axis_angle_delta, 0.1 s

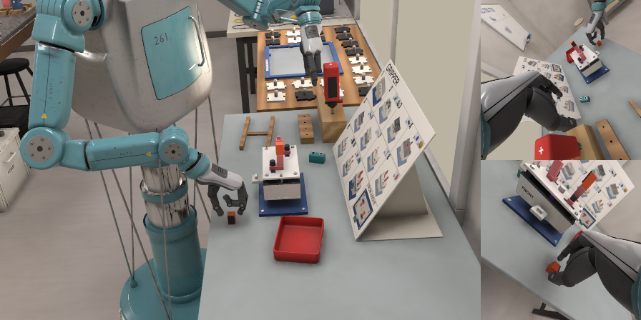R 376 -182 837, 0 0 -100, 88 48 0, 18, tips 15 23 125, 15 70 125, 7 43 74. L 393 242 1018, 0 0 -100, -64 77 0, 37, tips 15 -11 124, 15 -82 126, 6 -44 75. Base. Camera 1004 -1034 1599, -49 71 -51, 85 52 -9

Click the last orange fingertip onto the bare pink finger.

right position: 0.1 0.1 -1.1; rotation: 0.04 -0.06 -1.00 0.6; thumb: 0.0 0.0 0.0; index: 0.0 0.0 0.0; middle: 0.0 0.0 -0.1
left position: 0.0 0.0 0.0; gripper: 3.7; thumb: 0.0 0.0 0.0; index: 0.0 0.0 0.0; middle: 0.0 0.0 0.0
base: 0.0 0.0 0.0
